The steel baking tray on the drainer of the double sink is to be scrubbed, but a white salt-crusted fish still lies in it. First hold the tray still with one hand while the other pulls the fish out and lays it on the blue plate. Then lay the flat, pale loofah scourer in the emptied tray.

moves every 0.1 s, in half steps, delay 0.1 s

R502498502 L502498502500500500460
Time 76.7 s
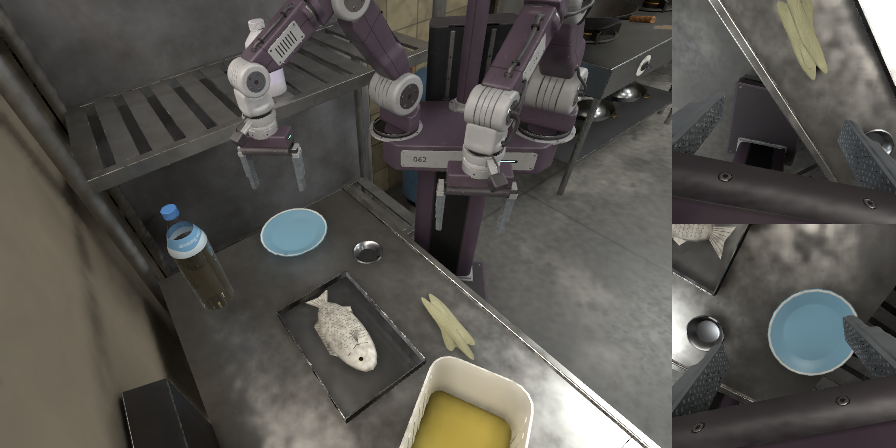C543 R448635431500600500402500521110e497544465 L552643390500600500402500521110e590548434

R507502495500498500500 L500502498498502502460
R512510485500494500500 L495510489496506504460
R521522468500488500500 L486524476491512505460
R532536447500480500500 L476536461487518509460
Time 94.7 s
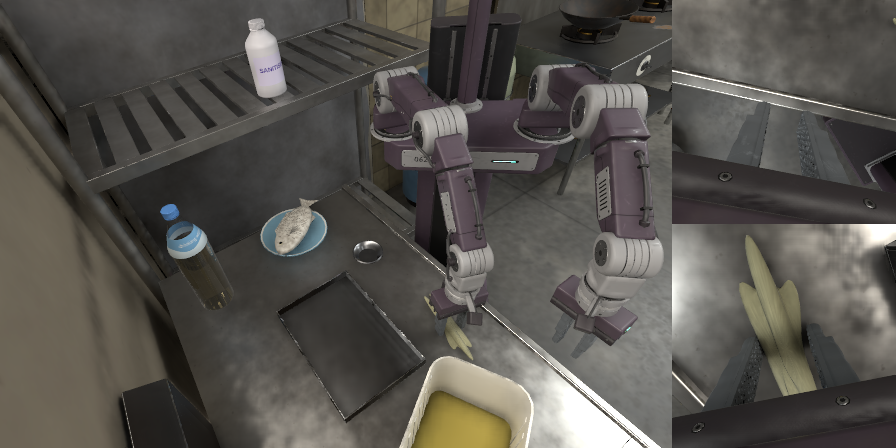C543 R544706370497600505404498471045e537597415 L592680341500600500446500584028e603586398

R500464502
R488440503500498500500
R470424501500496498500 L500498504
R436444499500492498500
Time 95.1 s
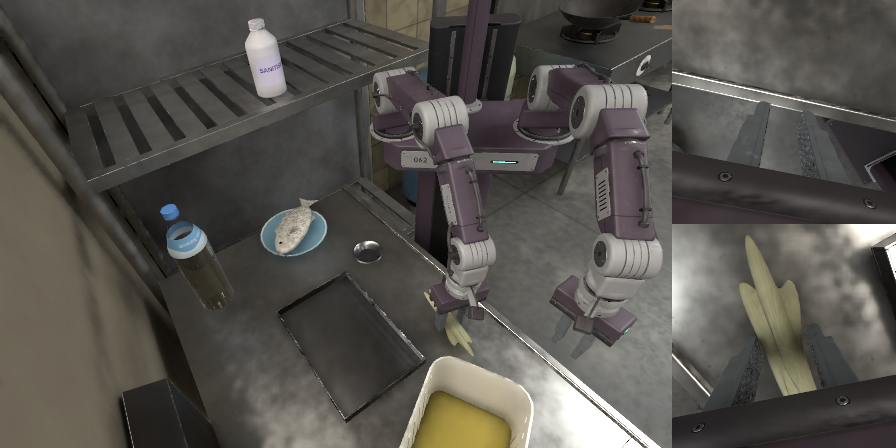C543 R543699370496600504404498471045e537591416 L591680341500600500446500584028e603585398

R404474496500488500500
R388492494500486500500
R384498494500486502500
R386500496500486502500
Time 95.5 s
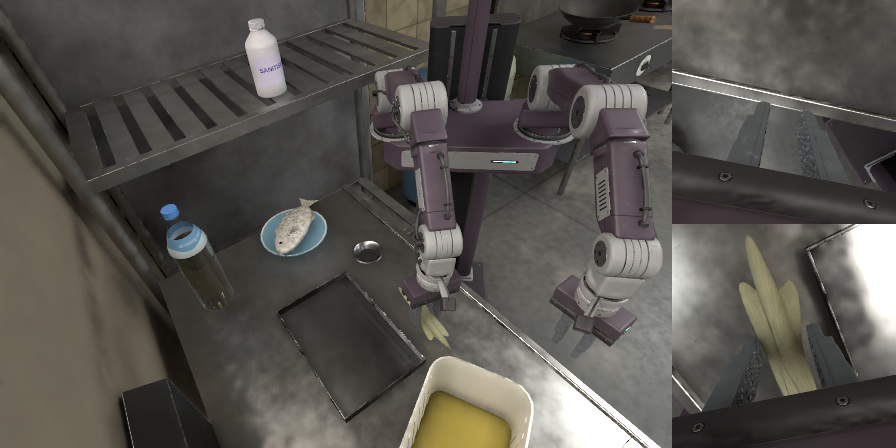C543 R525692369497600504407499464045e526584417 L591680341500600500446500584028e603585398

R388498496500486502500
R388498496500484502500
R388500494500484502500
R392512495500486502500
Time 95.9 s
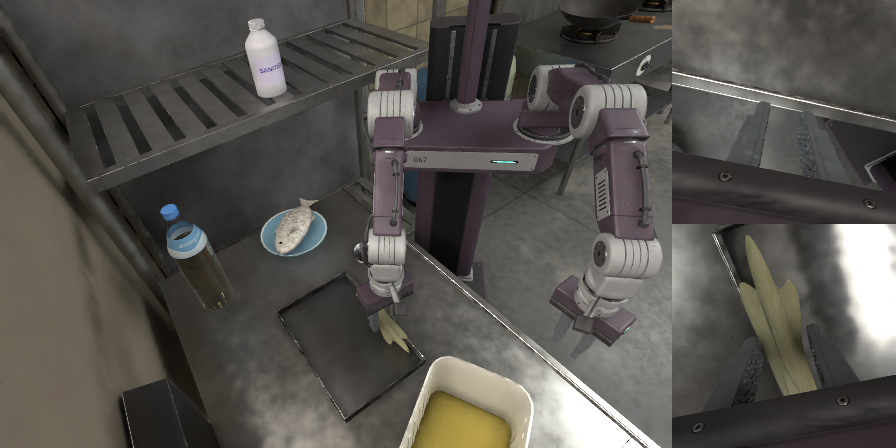C543 R501692367496600504411499454045e513587417 L591680341500600500446500584028e603585398

R402526496500488502500
R438546498
R476558499
R498548500498500502500
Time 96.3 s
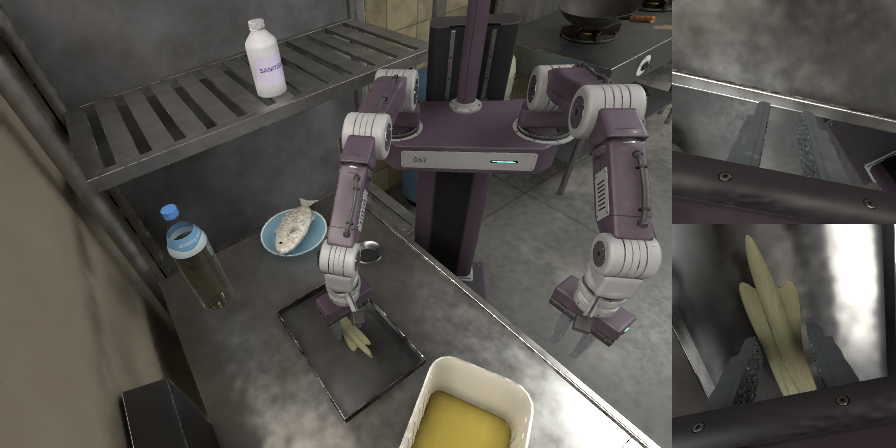C543 R482696367496600504415499447045e503599417 L591680341500600500446500584028e603585398

R504530502
R504514502
L502498504
hold
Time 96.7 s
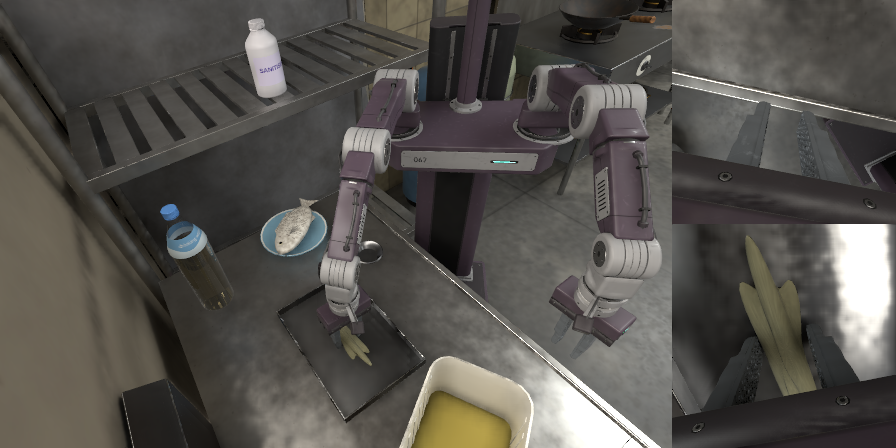C543 R481705366496600503416498446045e502605417 L591680341500600500446500584028e603585398

hold
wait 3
R504496502
hold
hold
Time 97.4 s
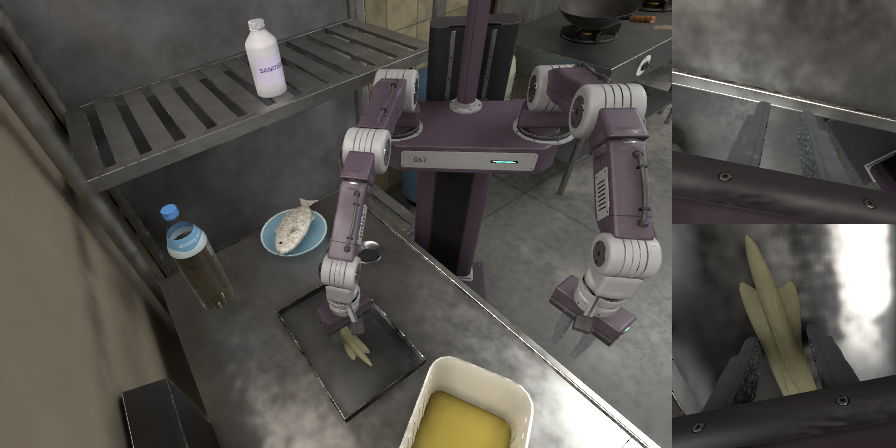C543 R481705366495600503416498446045e502605417 L591680341500600500446500584028e603585398

hold
R502498502500500500540 L502498502500500500540
R502498502500500500540 L502498502500500500540
R502498502500500500540 L502498502500500500540
R500498504500500500540 L500498502500500500540
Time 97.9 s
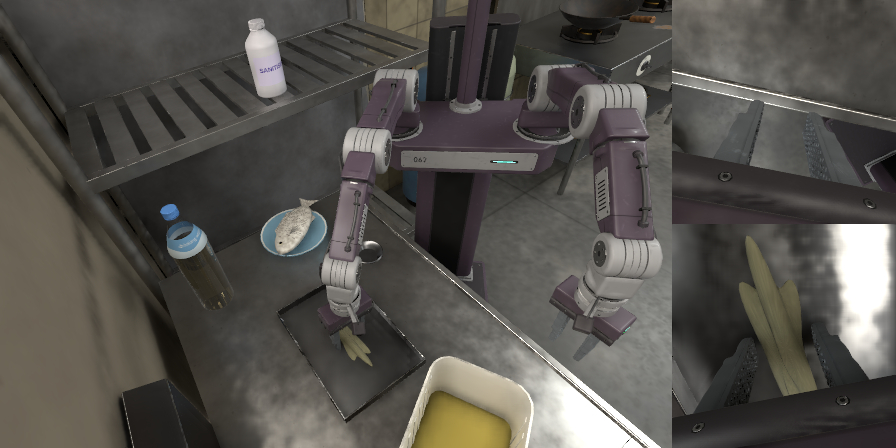C543 R482705366495600503416498446068e503605417 L591680341500600500446500584055e603585398

R500498504500500500525 L500498502500500500540
L500498502500500500515
R502498502
hold
